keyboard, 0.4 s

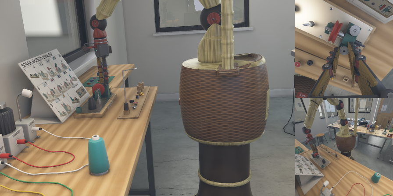R -237 360 1645, 1 100 1, -39 -1 92, 22. Base. Camera 471, -2 28 96, 100 7 0

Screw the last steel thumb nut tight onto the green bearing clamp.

> e21 z15
